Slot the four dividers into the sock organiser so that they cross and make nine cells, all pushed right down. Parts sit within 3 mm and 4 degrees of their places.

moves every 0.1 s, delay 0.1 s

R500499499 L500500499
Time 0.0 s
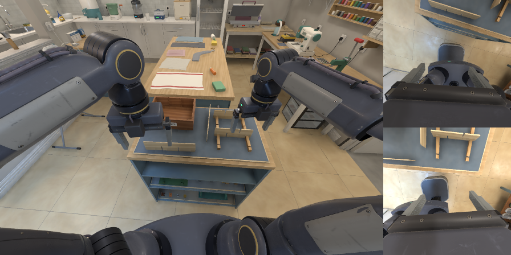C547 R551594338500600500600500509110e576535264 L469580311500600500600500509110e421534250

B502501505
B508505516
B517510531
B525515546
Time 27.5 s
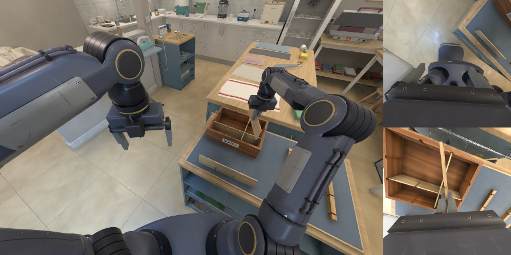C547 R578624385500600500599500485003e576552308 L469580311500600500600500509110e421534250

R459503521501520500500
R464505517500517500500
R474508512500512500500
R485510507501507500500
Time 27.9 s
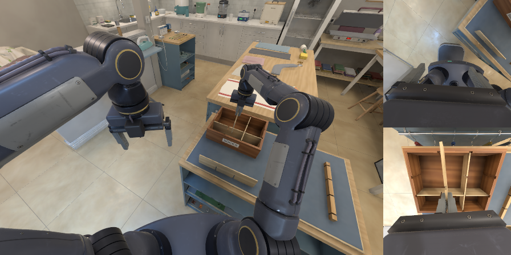C547 R559626395500600499589499454003e565557319 L469580310500600500600500509110e421534250

R495509502
R500505499
hold
hold
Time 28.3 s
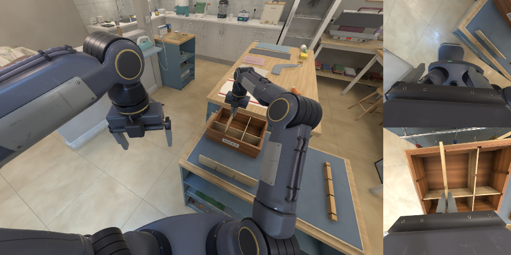C547 R556629397500600500587500451003e564558319 L469580310500600500600500509110e421534250

hold
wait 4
R501501499500501500500
R501503499
R501506498
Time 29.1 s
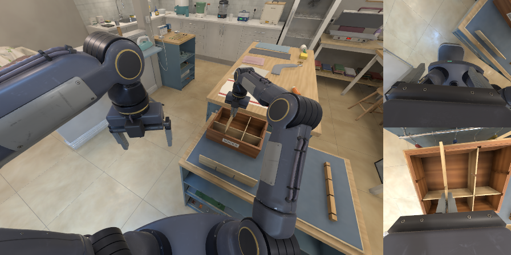C547 R557630397500600500587500450003e564558320 L469580310500600500600500509110e421534250

R500507498
R500508499
R500510499
R500515499
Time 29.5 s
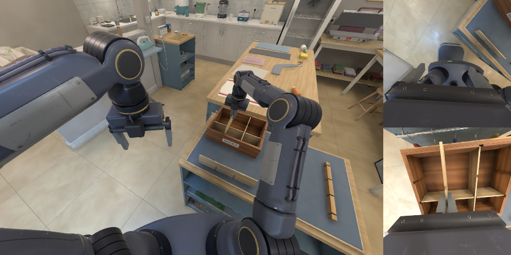C547 R557634397500600500587500450003e564559320 L469580310500600500600500509110e421534250

R500519499
R500522499
R500523499
R500524499e504510507
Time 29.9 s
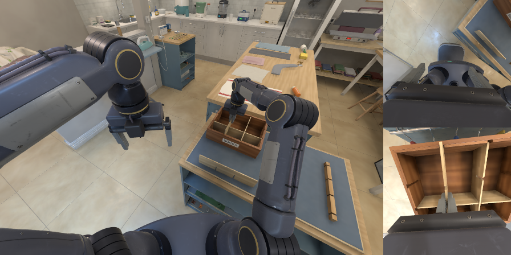C547 R557643397500600500587500450003e565560321 L469580310500600500600500509110e421534250

R500522499
R500516499
R500509499
R500504499
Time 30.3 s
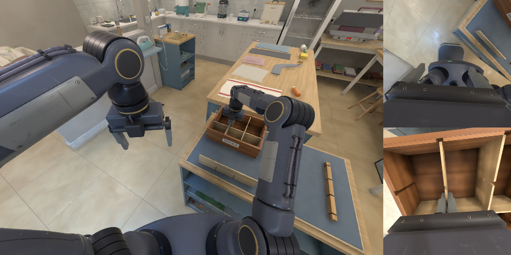C547 R557651397500600500587500450004e566564324 L469579310500600500600500509110e421534250

hold
hold
R500503499500500500511
hold
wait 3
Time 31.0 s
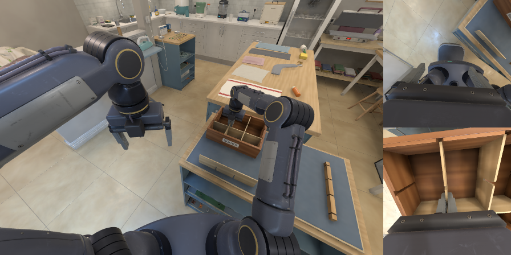C547 R557651397500600500587500450007e566564324 L469579311500600500600500509110e421534250

hold
R500494498500500500508
R500486498
R499475497500498500500
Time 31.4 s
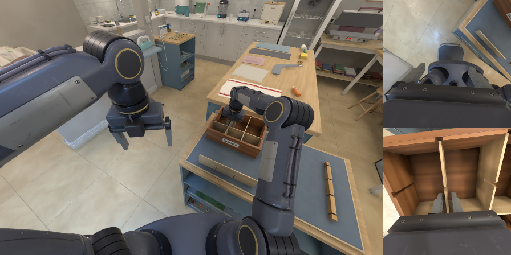C547 R557651396500600500587500450022e566563323 L469579310500600500600500509110e421534250

R497463492500495500500
R495462481500488500514
R491470466500479500500
R489481457500472500500
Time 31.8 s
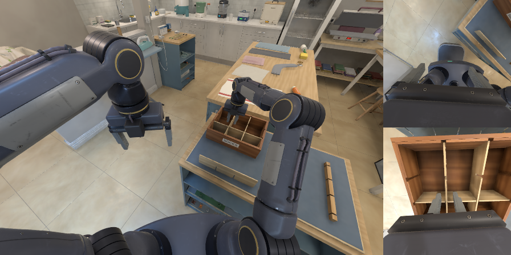C547 R556636391500600500593500463036e567554314 L469579310500600500600500509110e421534250

R488489452500469500500
R488495451500468500500
R487498451499468500500
R487499450499468500500
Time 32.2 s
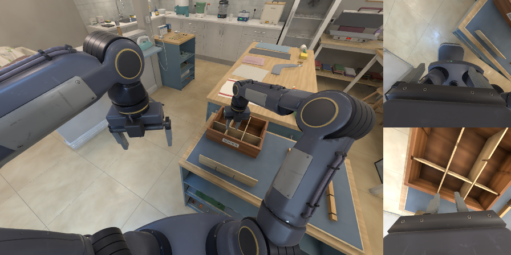C547 R551632373500600501600500503036e571546302 L469579311500600500600500509110e421534250

R487499449500467500500
R488500450500467500500
R488500450499467500500
R488501453499469500500
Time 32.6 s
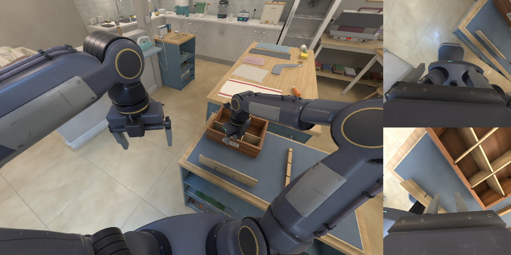C547 R545632351500600501586499551036e574539287 L469579311500600500600500509110e421534250

R488503455500471500500
R490506461500476500500
R493510470499482500500
R495512482499488500500
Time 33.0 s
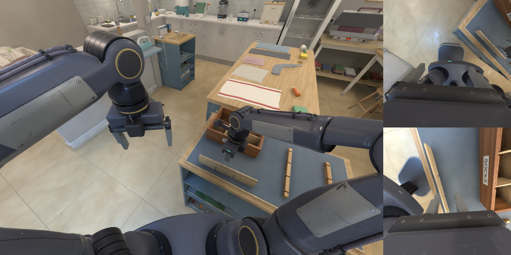C547 R540635331500600501554499584036e576536273 L469579311500600500600500509110e421534251

R498511493
R499508498
R500503499500500501500
R500500499
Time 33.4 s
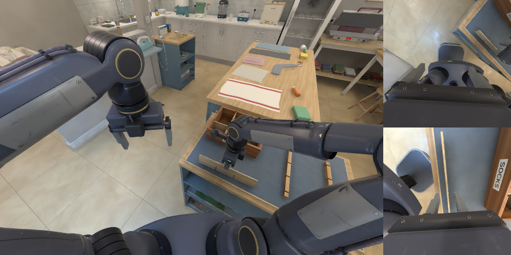C547 R539639328500600500547500588036e576536274 L469579311500600500600500509110e421534250

hold
hold
R500506500
R500514500
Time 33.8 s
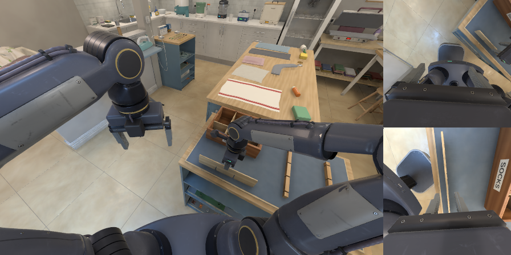C547 R539639328500600500547500588036e576536274 L469579311500600500600500509110e421534250

R500522500
R500527500500500500480
R500524500
R500517499
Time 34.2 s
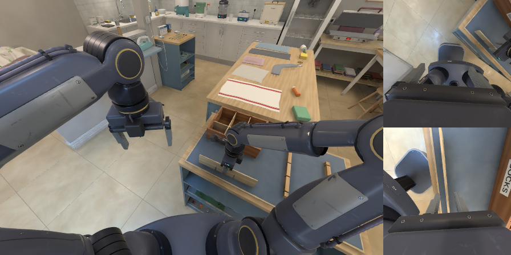C547 R539650328500600500547501588036e575538283 L469579311500600500600500509110e421534250

R500508499
hold
hold
R500499499500500500484
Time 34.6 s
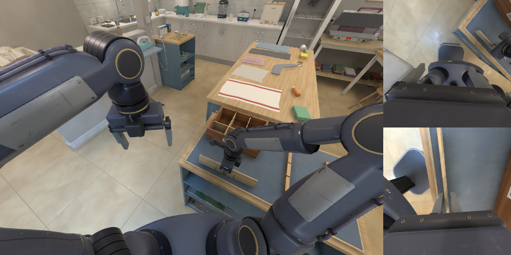C547 R539653328500600500547500588016e575539285 L469579311500600500600500509110e421534250

hold
hold
hold
R500498499
R500491499
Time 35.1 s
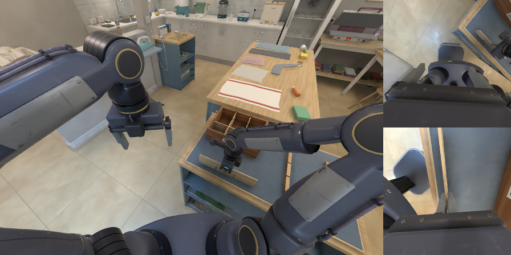C547 R539653328499600500547500588004e575539285 L469579311500600500600500509110e421534250

R500481499
R500468500
R502457503
R506454512
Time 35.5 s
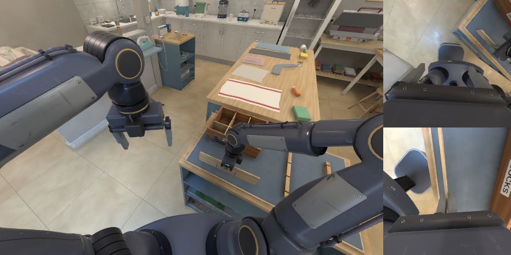C547 R540645328500600500547500588004e575537279 L469579311500600500600500509110e421534250

R509458521
R514466532500501499500
R518478538
R520488543
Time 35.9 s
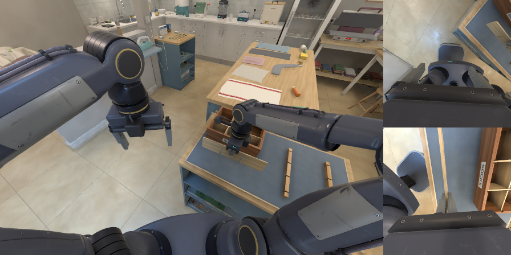C547 R545626340500600500548500588004e576537276 L469579311500600500600500509110e421534250

R520494545
R521498546
R521499546501501500500
R520499545e504516535
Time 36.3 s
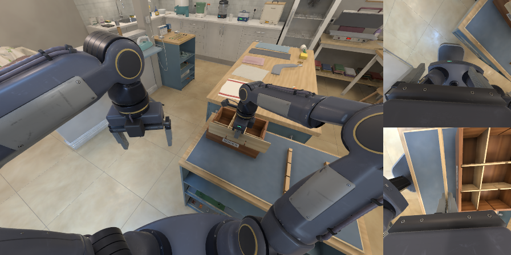C547 R553624357500600499548500588004e576540287 L469579311500600500600500509110e421534250

R521499545
R521500546
R520500546
R519501543501501500500
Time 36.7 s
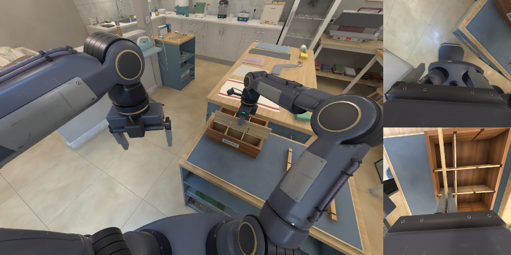C547 R563624380500600500549500587004e576551307 L469580311500600500600500509110e421534250

R518503539
R515506532
R510509523
R506510513
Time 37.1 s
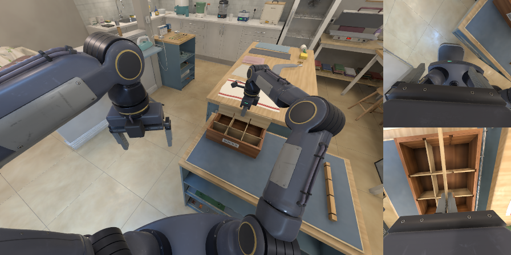C547 R570627396500600500549500587004e575562319 L469580310500600500600500509110e421534250

R502508504
R500504500
hold
hold
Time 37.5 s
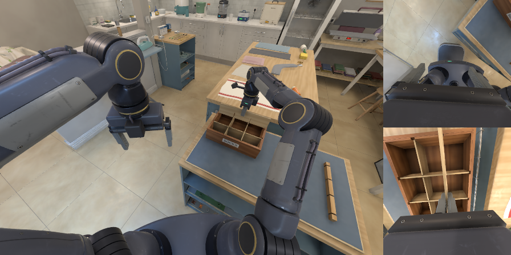C547 R571630399500600500549500587004e575564320 L469580310500600500600500509110e421534250

hold
hold
hold
R498499499
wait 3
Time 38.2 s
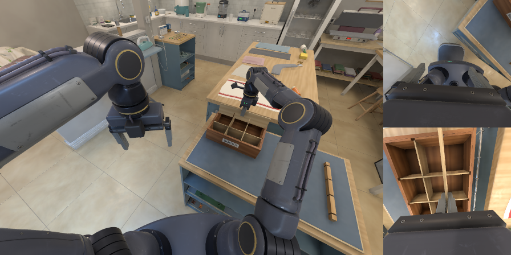C547 R571630399500600500549500587004e575564320 L469580310500600500600500509110e421534250

R499499498
R499501498499501500500
R499504498
R499508499
R500509499
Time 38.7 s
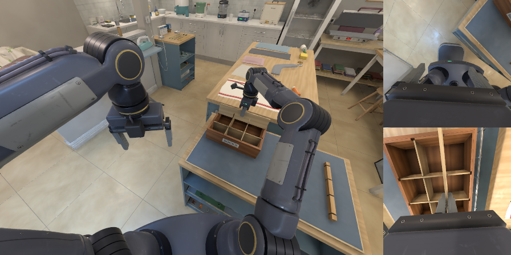C547 R570632398500600499550501587004e575564321 L469580310500600500600500509110e421534250

R500510499
R500514498
R499519498
R499522499
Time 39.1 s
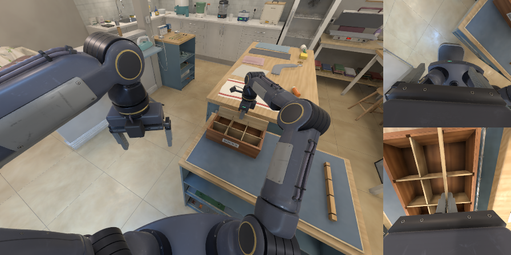C547 R571637398500600500550500587004e576565321 L469580310500600500600500509110e421534250

R500524499
R500523498
R499521498
R499515499
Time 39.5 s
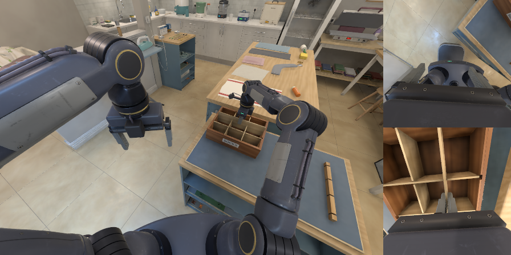C547 R571647398500600499550501587004e576568323 L469580310500600500600500509110e421534250

R500510499
R500504498
hold
hold
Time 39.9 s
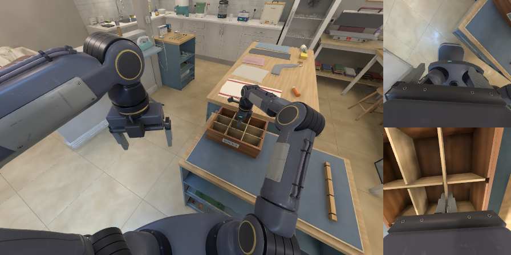C547 R571651399500600500550500587004e577569324 L469580310500600500600500509110e421534250

R500502498500500500511
hold
hold
hold
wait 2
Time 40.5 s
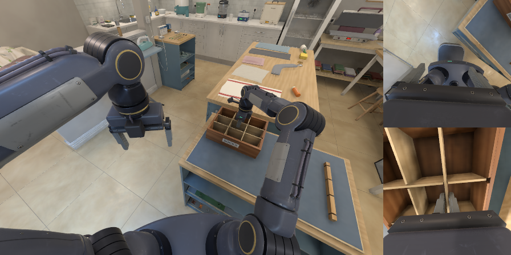C547 R571652398500600500550500587015e577569324 L469580310500600500600500509110e421534250

R499494500500500500508
R499486500
R499472499
R500458498
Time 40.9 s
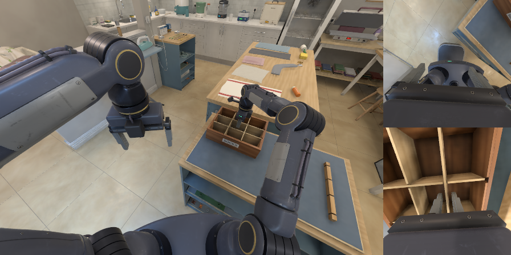C547 R570648398500600499550501587023e576567323 L469580310500600500600500509110e421534250

R499449495500500500518
R498447490
R497449481
R495457471
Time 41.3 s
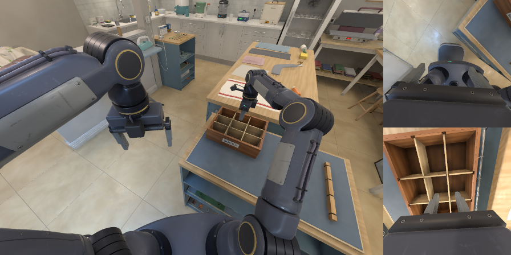C547 R570627396500600500550500587041e575559316 L469580310500600500600500509110e421534250

R494469469
R495481475
R497490484
hold
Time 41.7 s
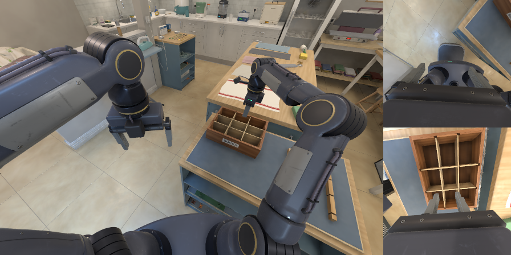C547 R568615385500600500550500587041e576550306 L469580311500600500600500509110e421534250

hold
hold
R500499498
hold
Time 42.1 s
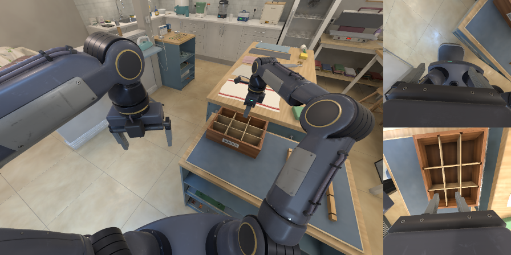C547 R568615384500600499550501587041e576550306 L469580311500600500600500509110e421534250

hold
hold
hold
hold
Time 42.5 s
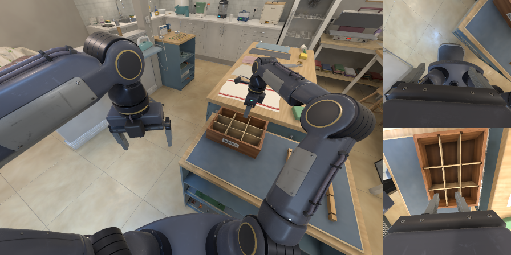C547 R568615384500600499550501587041e576550306 L469580311500600500600500509110e421534250

hold
hold
hold
hold
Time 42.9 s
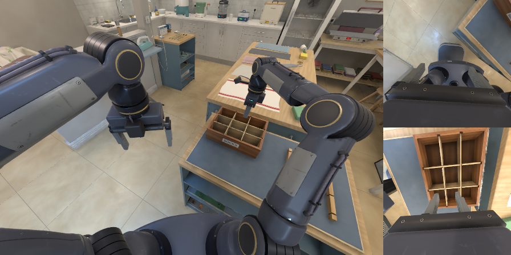C547 R568615384500600499550501587041e576550306 L469580311500600500600500509110e421534250

done
